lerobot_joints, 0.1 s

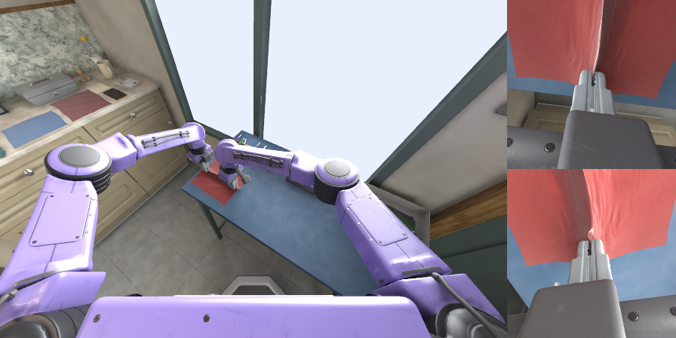R joints 82 -5 80 59 -65 -92 36, 522 88 31, 0 0 -100, 83 -56 0, 2. L joints 97 27 55 64 -48 -76 -73, 617 227 29, 0 0 -100, -83 57 0, 2. Torso joints 743. Base. Head 0 52. Camera 126 0 652, 62 0 -79, 0 -100 0
{"right_j1.pos": 81.9, "right_j2.pos": -4.6, "right_j3.pos": 79.6, "right_j4.pos": 59.0, "right_j5.pos": -64.6, "right_j6.pos": -92.4, "right_j7.pos": 36.2, "right_grip.pos": 2, "left_j1.pos": 96.6, "left_j2.pos": 27.2, "left_j3.pos": 55.0, "left_j4.pos": 64.2, "left_j5.pos": -47.7, "left_j6.pos": -76.2, "left_j7.pos": -72.7, "left_grip.pos": 2, "t1.pos": 743.0, "forward.pos": 0.0, "left.pos": 0.0, "turn_left.pos": 0.0, "pan.pos": 0.0, "tilt.pos": 52.0}

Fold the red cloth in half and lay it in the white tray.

{"right_j1.pos": 85.1, "right_j2.pos": -3.6, "right_j3.pos": 80.5, "right_j4.pos": 61.0, "right_j5.pos": -61.3, "right_j6.pos": -95.3, "right_j7.pos": 38.0, "right_grip.pos": 1, "left_j1.pos": 100.2, "left_j2.pos": 28.5, "left_j3.pos": 55.0, "left_j4.pos": 66.7, "left_j5.pos": -46.2, "left_j6.pos": -78.8, "left_j7.pos": -70.8, "left_grip.pos": 1, "t1.pos": 742.4, "forward.pos": 0.0, "left.pos": 0.0, "turn_left.pos": 0.0, "pan.pos": -0.2, "tilt.pos": 52.1}
